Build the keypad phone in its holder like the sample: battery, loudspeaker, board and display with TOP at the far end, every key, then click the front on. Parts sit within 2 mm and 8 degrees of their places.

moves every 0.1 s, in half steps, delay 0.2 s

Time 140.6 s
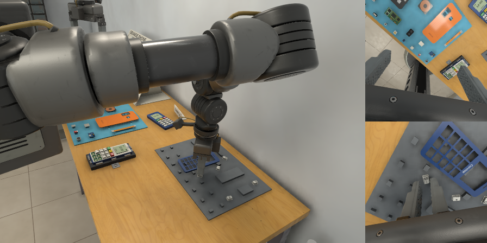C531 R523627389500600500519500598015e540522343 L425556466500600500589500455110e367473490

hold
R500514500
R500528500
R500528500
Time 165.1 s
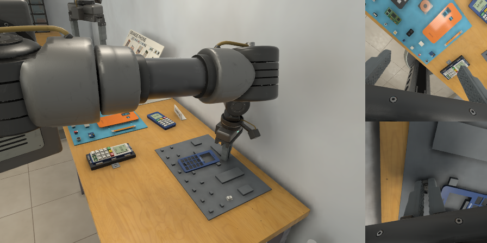C531 R545632412500600501444501417009e536538356 L424556466500600500589500455110e368473490

R500492500
R500476500
R491460500500492500500
R474448498500476500500
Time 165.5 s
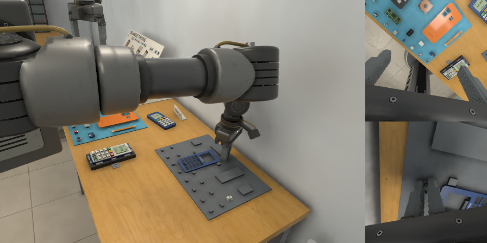C531 R545632412500600501444501417008e536538356 L424556466500600500589500455110e368473490

R451452495500454500500
R429466493500432500500
R404482490500418500500e498470499
R384490490500412500500 Le497500496
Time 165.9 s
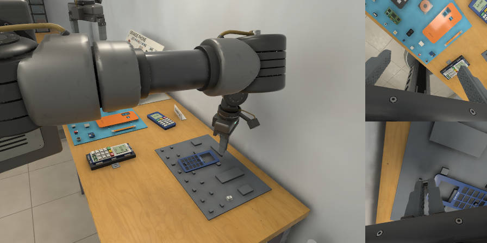C531 R541623412501600501457502410008e537531354 L424556466500600500589500455110e368473490

R369492488498412499500
R364490489500412500500
R363496487499412502500
R364496489499414502500
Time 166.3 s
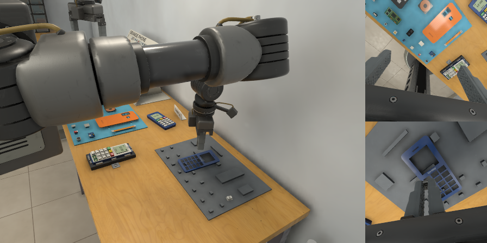C531 R519620410501600502514501401008e536526356 L425556466500600500589500455110e367473489

R364498489499414502500
R364500489500414500500
R361502486500412500500
R365504488500414500500
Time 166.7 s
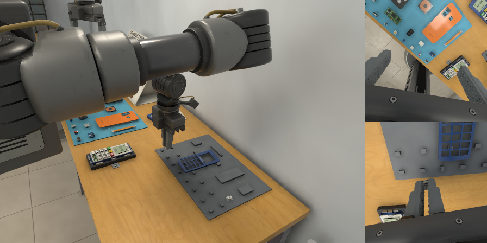C531 R493619407500600501567501426008e530525366 L424556466500600500589500455110e367473489

R365506488499414502500
R365508488497414501500e406504592
R371506488500412500500
R392504492500414500500
